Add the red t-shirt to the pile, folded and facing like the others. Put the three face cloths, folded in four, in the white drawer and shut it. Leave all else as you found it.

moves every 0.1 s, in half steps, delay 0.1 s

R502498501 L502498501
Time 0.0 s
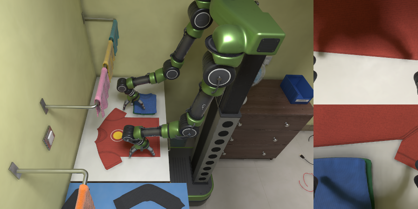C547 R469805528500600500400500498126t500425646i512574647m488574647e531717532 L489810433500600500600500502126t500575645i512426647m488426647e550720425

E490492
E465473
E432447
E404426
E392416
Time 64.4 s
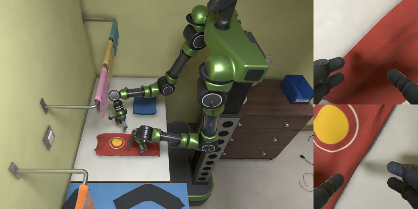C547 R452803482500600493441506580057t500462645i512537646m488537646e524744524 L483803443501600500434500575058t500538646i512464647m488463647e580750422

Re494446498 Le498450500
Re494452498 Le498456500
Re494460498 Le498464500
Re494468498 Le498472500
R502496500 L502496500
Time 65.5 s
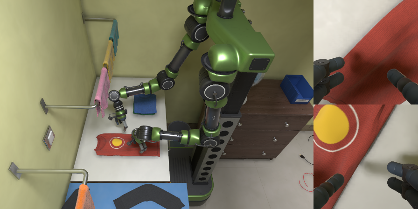C547 R452803482500600494439505579057t500462645i512537646m488537646e523731523 L483803443500600500433500574058t500538646i512464647m488463647e580738422

R512506495502476502500 L488504501500488500500
R516506493502470502500 L484506501500484500500
R518508493502466502500 L482508501500482502500
R520508493502462502500 L480508499500480502500
R520510493502462500500 L478508500500480502500
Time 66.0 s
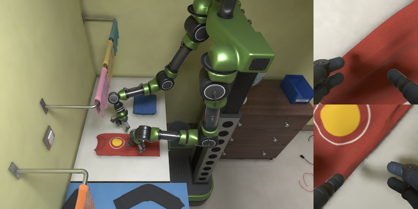C547 R454805481500600495426503567057t500462645i512537646m488537646e522731522 L480805443500600500427500568058t500538646i512464647m488463647e578739422

R519508491502462500500 L478510500500480500500
R519508491502462500500 L478510500498480500500
R519508491502460502500 L480508499498480500500
R519508491502460502500 L480508499500480500500
R520510493502460502500 L480508499500480500500
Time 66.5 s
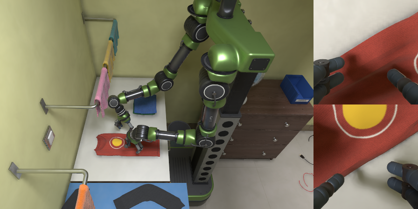C547 R458807479501600497409502542057t500462645i512537646m488537646e520729518 L474807443500600500417500556058t500538646i512464647m488463647e574739422

R520510493504462502500 L480508499500480502500
R520508493504462502500 L480510501500480502500
R519508491504462502500 L478508500500480502500
R519508491502460500500 L478508500500480500500
R519508491502462500500 L480508499500480500500
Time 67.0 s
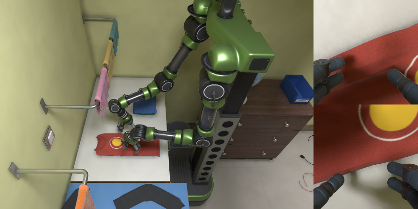C547 R462809478500600499402500519057t500462645i512537646m488537646e520729516 L470809442500600500410500545058t500538646i512464647m488463647e571740423

R520508493502464500500 L482508499498482500500
R518508495502468502500 L482508501498484500500
R514506495502474502500 L486506501500486500500
R512504497502480502500 L490504501500490500500
hold
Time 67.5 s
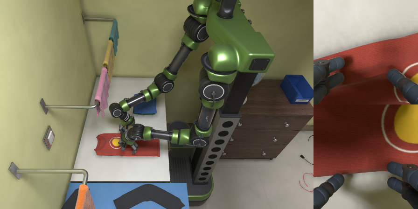C547 R465811476500600500400500496057t500462645i512537646m488537646e520728513 L466811442500600500406500534058t500538646i512464647m488463647e567740423

hold
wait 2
R502500500 L502500500
R502504498 L502502500
R502506498 L502506500
R502510496 L502510500
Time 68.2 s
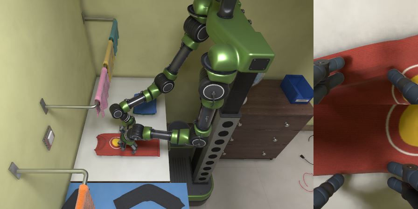C547 R465811476499600501400499492057t500462645i512537646m488537646e520728512 L466811442500600500405500532058t500538646i512464647m488463647e567740423

R502512496498498500500 L502514500
R504516494 L502516500
R504516494 L502516498
R502516494500498500500 L502516498
R502514494 L502516498500498502500
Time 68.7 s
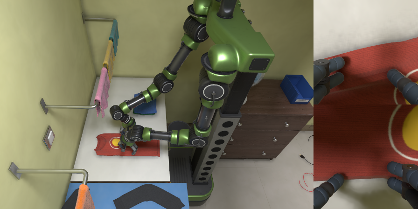C547 R465814474500600500400500491057t500462645i512537646m488537646e519727511 L466814442500600500405500532058t500538646i512464647m488463647e566740423

R502514496 L502514500
R502510498e485484491 L502512500
R502508498e485484493
Re490488495 L502504500
hold
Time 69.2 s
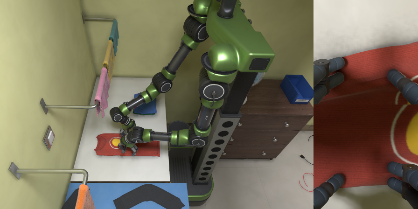C547 R465817473500600500400500491057t500462645i512537646m488537646e516724510 L466817442500600500405500531058t500538646i512464647m488463647e566739423

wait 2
R502500502 L502500502
R502502502 L502502502
R502504502 L502504502
L500506502
R502502500 L500506500
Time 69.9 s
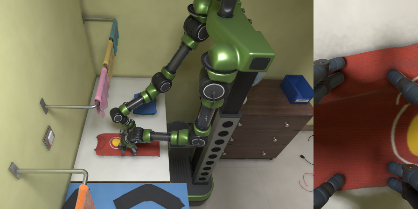C547 R465818473500600500400500491057t500462645i512537646m488537646e516724509 L466818442499600500405500531058t500538646i512464647m488463647e565739423

R502502500 L502506500
L502506500
R502502502 L502506502
hold
R502502502
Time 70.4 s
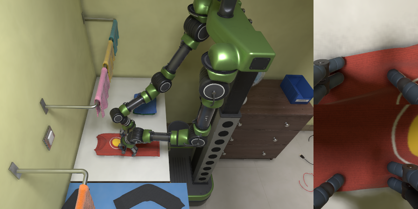C547 R465818473500600500400500491058t500462645i512537646m488537646e516724509 L466819442499600500405499531058t500538646i512463647m488463646e565739423

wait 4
Rt500504500i500496500m500496500 Lt500496500i500504500m500504500
R500502500t500505500i500495500m500495500 Lt500495500i500505500m500505500
Rt500505500 Lt500495500i500505500
R500504500t500505500i500495500m500495500 Lt500495500i500505500m500505500
R502502502t500505500i500495500m500495500 Lt500495500i500505500m500505500
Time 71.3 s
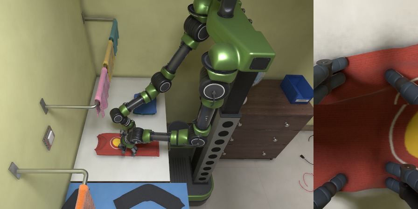C547 R465819473500600500400500491050t500466645i512533646m488533646e515723509 L466819442499600500405499531050t500534646i512468647m488466646e565739423

R502502502t500505500 Lt500495500i500505500
Rt500505500i500495500m500495500 Lt500495500i500505500m500504501
Rt500505500i500495500m500495500 Lt500495500i500505500m500504501
Rt500505500i500495500 L504504500t500495500i500505500m500504500
Rt500505500i500495500m500496500 Lt500495500i500505500m500505500
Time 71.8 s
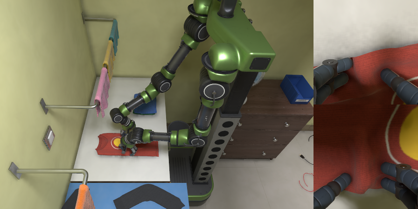C547 R465819473500600500400500491038t500472645i512528646m488527646e515723509 L466819442499600500405499531039t500528646i512475647m488470647e565739423

R502504502t500505500i500495500m500496500 Lt500495500i500505500m500505500
Rt500505500i500495500m500496500 Lt500495500i500505500m500505500
Rt500505500i500496500m500496500 Lt500495500i500505500m500505500
R502502502t500504500i500496500m500496500 Lt500495500i500505500m500504500
Rt500504500i500496500m500496500 Lt500495500i500505500m500504500
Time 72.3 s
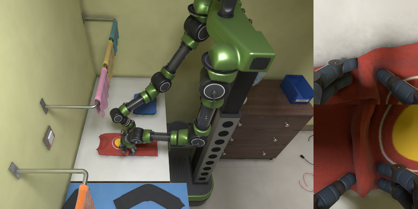C547 R465819473500600500400500491025t500479645i512521646m488521646e515723509 L466819442499600500405499531025t500521646i512482647m488476646e565739423

Rt500504500i500496500m500496500 Lt500495500i500505500m500504501
Rt500504500i500496500m500496500 Lt500495500i500506500m500504501
R502504500t500504500i500496500m500496500 Lt500494500i500506500m500504500
Rt500504500i500496500m500496500 Lt500494500i500506500m500505500
Rt500504500i500496500m500496500 Lt500494500i500506500m500505500
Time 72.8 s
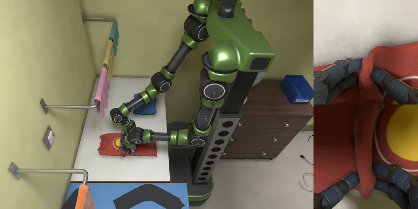C547 R465819473500600500400500491015t500484645i512517646m488516646e515723509 L466819442499600500405499531012t500514646i512489647m488481646e565739423

R502502502t500504500i500496500m500496500 Lt500494499i500507499m500505500
Rt500504500i500495500m500496500 Lt500499499i500508499m500505500
Rt500505500m500495500 L504504500i500508499m500505500
Rt500503500i500495500m500495500 Li500503499m500506500
Rt500500499i500494500m500494500 Lm500506500
Rt500500499m500493499 Lt500499500m500506500
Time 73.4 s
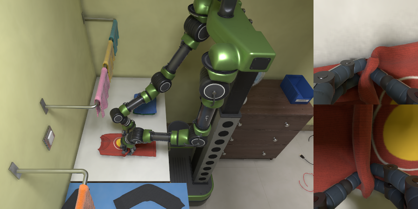C547 R465818473500600500400500491009t500487646i512513647m488513647e515724509 L466819442499600500405499531007t500514646i512493648m488487647e565739423

Ri500493499m500493499 Lm500506500
R502504502500500498500t500501500i500493499m500493499 Lt500493497i500508496m500506497
Rt500501500i500493499m500498499 Lt500480490i500518491m500515492
Rt500507497i500494497m500494497 Lt500470482i500526485m500523487
Rt500520491i500485493m500484493 Lt500468480i500528484m500524487
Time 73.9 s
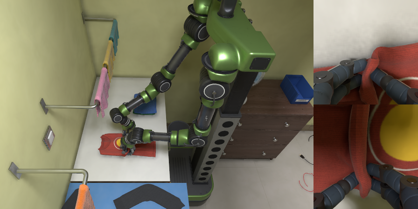C547 R465818473500600500400500491007t500484646i512508648m488509648e515723509 L466819441499600500405499531004t500513645i512494647m488491646e565739423

Rt500530483i500477487m500475487
Rt500532480i500475485m500473485 L502504500t500470482m500523488
Ri500475486
Rt500531481
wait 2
R504504502m500475486
L502506502
hold
L504504500
R502504502
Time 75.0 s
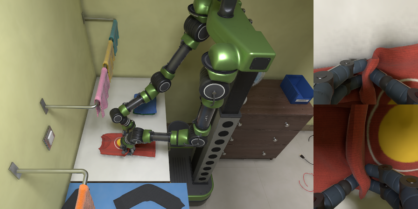C547 R465819473500600500400500491003t500487645i512506646m488507646e515723509 L466819442499600500405499531002t500512644i512494647m488492645e565739423

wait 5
L502506502
hold
hold
L502504500
hold
hold
hold
R504502502
hold
hold
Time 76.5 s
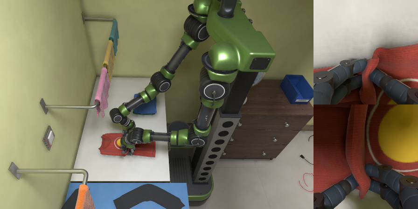C547 R465819473500600500400500491003t500487645i512506646m488507646e514723509 L466819442499600500405499531002t500512644i512494647m488492645e565739423

R502504502
hold
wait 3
R504498502498500504500 L504498502
R506492504499502508500 L504492502
R508480503499502514500 L504480502500500502500
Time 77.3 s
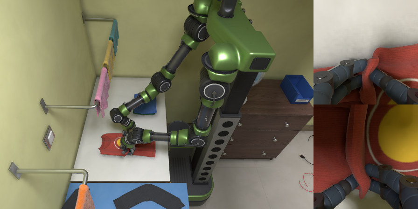C547 R465819473499600500400499491003t500487645i512506646m488507646e515723509 L466819442499600500405499531002t500513644i512494647m488492645e565739423

R508470505499504518500 L504468502500502504500
R512458505498506522500 L506456504502502506500
R515452507496508526500 L506450504502502506500
R515448507496508528500 L506446506503500508500
R515446507498510528500 L504446506503500508500
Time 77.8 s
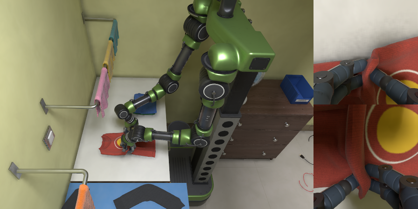C547 R466812474485599498401485495003t500487645i512507646m488507646e528731515 L466812442497600501405496532002t500513644i512494647m488492645e568739423

R515446507498510526500 L504446506505502510500
R515446507498512524500 L504446506505502512500
R517446507498512524500 L506448506505502512500i500527485
R517446507498512524500 L507446508505502512500
R519448509498512524500 L505446510505502512500
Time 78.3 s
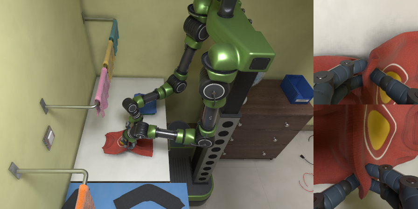C547 R469800475466594499406466503003t500487644i512507646m488508646e544737523 L467800443489599504406488533002t500513644i512494647m488493645e575738422

R519448509498514524500 L505446510505502512500
R519450509498514524500 L503446510503502512500
R519448509498514524500 L505448510503504512500
R519448509500514522500 L503448510505506510500
R519446509501518518500 L503446510507508510500
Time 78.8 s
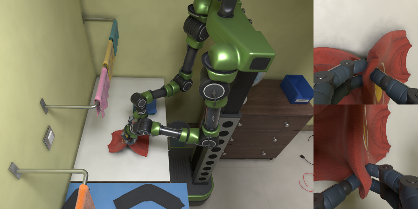C547 R472789477451587502414451512003t500488644i512507647m488508647e554739529 L467789445481598507408480534002t500513644i512494647m488493645e579738421

R521446508501520516500 L503444510507510510500
R521444507501522514500 L503444512507512510500
R523444508501522514500 L501442514507512510500
R523442508501522514500 L501442516507512508500
R523444510501522514500 L501442516509512507500
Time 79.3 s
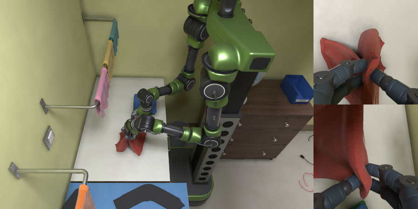C547 R475779479444582509421443523003t500488644i512507647m488508647e557739531 L467779447476596513412473539002t500513644i512494647m488493645e581737421

R523446510501522514500 L501444516509512507500
R525450510501522514500 L501448518507512510500
R525454512501522514500m500474485 L501452520507512510500
R527460512501520514500 L504460522507514510500
R525466514501522514500 L502464524509514507500
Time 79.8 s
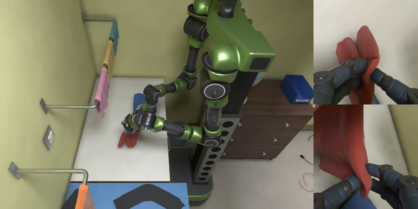C547 R480768481438576520432435534002t500488644i512507647m488508647e561739535 L467768451472594521418466546002t500513644i512494647m488493645e581737421

R525472516501524510500 L502472526506516506500
R525476518500526506500t500529483 L502474530506518504500
R526478520500526502500 L503478534504520504500
R526480522500526500500 L503480538504520502500
R526482526500528500500 L503482542504522502500
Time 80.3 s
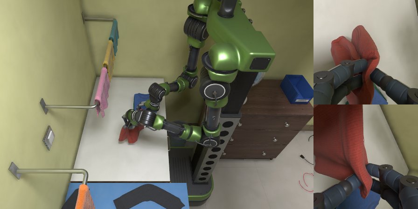C547 R485763485439573531442432545002t500488644i512507647m488508647e563739536 L467763458472592528425461554002t500513644i512495647m488493645e579738421

R526484530500528500500 L503484546506522502500
R528484532500528500500 L506484552506522502500
R529486534500528500500 L506486556506522502500
R529488536500528500500 L506488560504522502500
R529490538502528500500 L506488560504522502500
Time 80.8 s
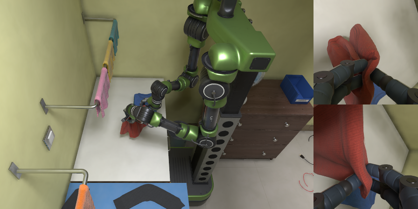C547 R489760491445573541450432554002t500488644i512507647m488508647e564739538 L468760467476591534433459562002t500512644i512495647m488493645e576738421

R527492538502526500500 L506492558504520500500
R525494534500522500500 L506494554504518500500
R520496529500518500500 L505496544504514502500
R516498521500514500500 L504496534502510502500
R511498513 L504498522
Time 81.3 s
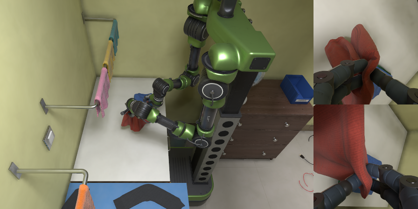C547 R494759498453573549459432561002t500488644i512507647m488508647e566739540 L469759478480590539442457569002t500512644i512495647m488493645e570739422

L503498510502504500500
hold
hold
L502498500
hold
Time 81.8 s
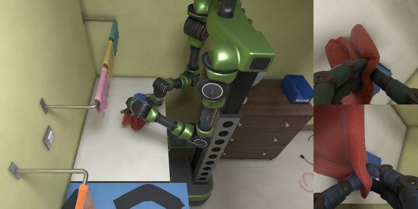C547 R495759499454573551461432562002t500488644i512507647m488508647e567739541 L469759480481590540444457570002t500512644i512495647m488493645e569739422

hold
hold
hold
hold
hold
hold
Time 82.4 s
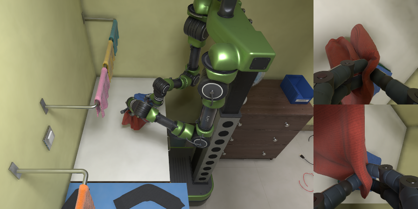C547 R495759499454573551461432562002t500488644i512507647m488508647e567739541 L469759480481590540444457570002t500512644i512495647m488493645e569739422

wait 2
R504500504500502502500 L503498508500502502500
R507500510500506502500 L503498516500504502500
R511500517500510502500 L504498530500508502500
R514498523500512500500 L507498540502512502500
R516498529500516500500 L508498550502516502500
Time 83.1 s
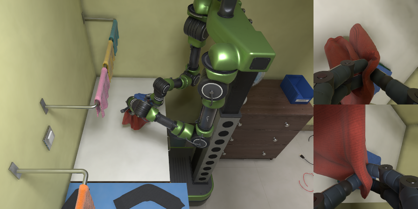C547 R496759500455573552463432563002t500488644i512507647m488508647e568738542 L469759482481590540445456571002t500512644i512495647m488493645e569739422

R517500535502518500500 L508500558502518500500
R517500539502520502500 L507500564504518502500
R517498541502520502500 L507498566504520502500
R517498543502520502500 L507500566504520502500
R517500543502520500500 L507498566504520502500
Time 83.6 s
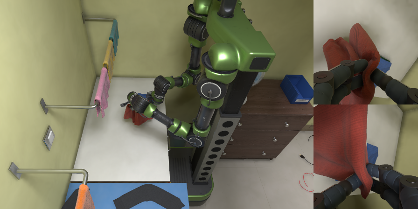C547 R498759507461572558471431567002t500488644i512507647m488508647e571738545 L470759493486589544454455577001t500512644i512495647m488493645e563739424

R517500543502522500500 L507498566502520502500
R515498543502522500500 L507498564502520502500
R515498545502522502500 L507498564504520502500
R513498545502520502500 L507498564504520502500
R512500547502520502500 L507498564504520502500
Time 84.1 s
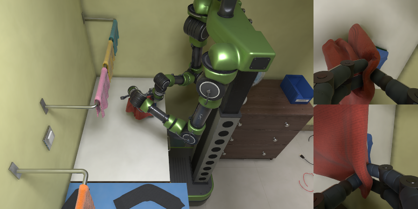C547 R502759517471571564482430570002t500489644i512507647m488508647e576737547 L471759508492588547467453582001t500512644i512495647m488493645e555739428

R512500547500520502500 L505498566502520502500
R510500547500520502500 L505498566502520502500
R508498548502520502500 L505498566504520502500
R508500550502518500500 L505498564504516502500
R506498550502514500500 L503498564502512500500t500470482
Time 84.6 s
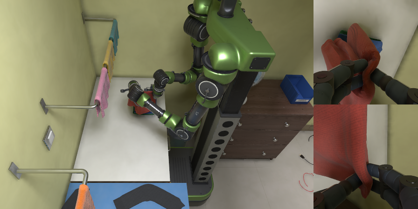C547 R503759527480571568493430571002t500489643i512507647m488508647e581736548 L472759521498587550479451585001t500512644i512494647m488493645e548737434

R506498552500510500500 L503498564502510500500
R506498552500508500500 L505498564500508500500
R508500554500508500500 L505500564500508500500
R506500556 L505500566500508502500
R506500556502506502500 L503498566
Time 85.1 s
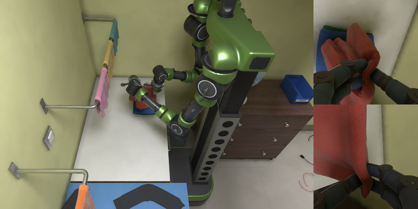C547 R504759537485571569497430571002t500489643i512507647m488508647e586735546 L472759533501587550484451586001t500512644i512494647m488493645e543735439

R504500558502506502500 L505498564502506500500
R504500558502508502500 L503498564502506500500
R504500558500508500500 L503498564500508500500
R504500558500508500500 L503500564500508500500
R502500560500506500500 L503500564
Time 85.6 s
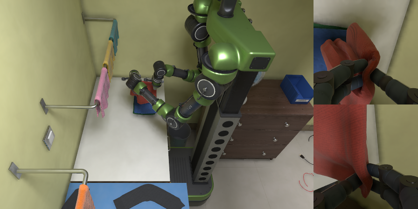C547 R505759549488571570501430571002t500489643i512507647m488508647e592733542 L473759547503586550488450586001t500512644i512494647m488493645e537732447

R502500560500506500500 L501500564500506502500
R502500560 L501500564
R502500560 L501498562
R500500560502502502500 L501500562502502500500
R501502562 L501500562
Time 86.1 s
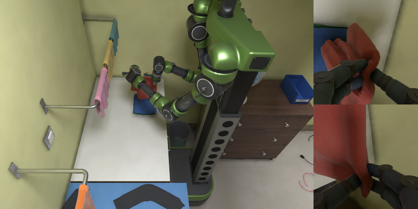C547 R505760562491571570503430572002t500489643i512507647m488508647e593733533 L473760560505587550492451587001t500512644i512494647m488493645e532728456

R500502560 L501502564
R502502554 L501502564
R503500536 L500502560
L501500542
L502500522
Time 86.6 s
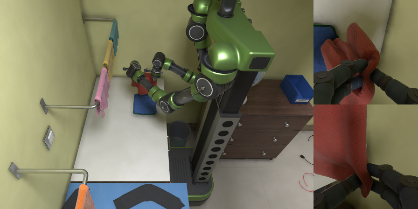C547 R505761573491571570504430571002t500489643i512507647m488508647e591734527 L472761574506586550492450586001t500512644i512494647m488493645e527721465

R502498498
L502498500
hold
hold
hold
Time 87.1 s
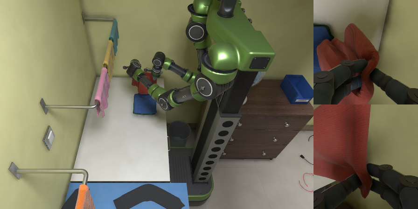C547 R504761574491570570504430571002t500489643i512507647m488508647e590734526 L472761577505586550492450586001t500512644i512494647m488493645e526720467

hold
R504498496
hold
hold
hold
